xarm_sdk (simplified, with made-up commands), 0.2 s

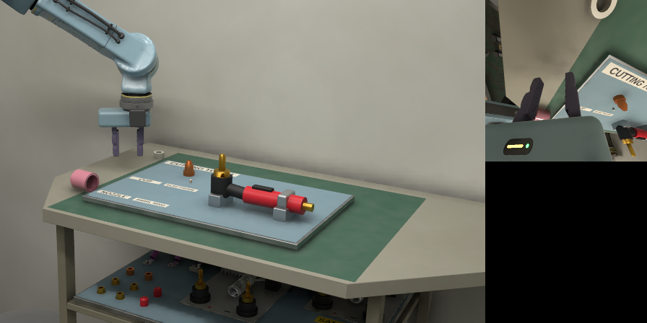R 599 -132 39, 0 0 -100, 61 -79 0, 37. Camera -591 -971 443, 86 43 -28, 45 -89 4
arm.set_servo_cartesian([599.0, -131.8, 39.1, 179.8, -0.1, 37.7])
arm.set_gripper_position(438)

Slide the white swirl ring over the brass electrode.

arm.set_servo_cartesian([610.2, -115.0, 42.1, 179.8, -0.1, 62.7])
